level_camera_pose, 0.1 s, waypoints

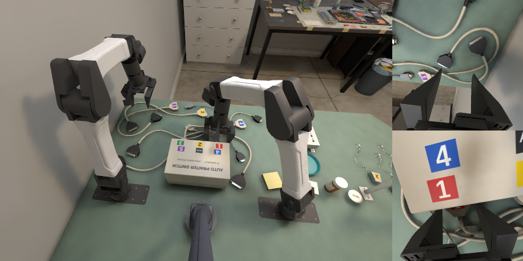R 89 598 355, -3 96 -28, -100 0 10, 72. L -241 518 509, 0 100 6, -99 -1 15, 66. Camera 636, 0 81 59, 100 0 0
R522649339497596472400500510072 L440630377500600506401499515066

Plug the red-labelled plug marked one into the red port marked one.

R522645339496596472400499510072
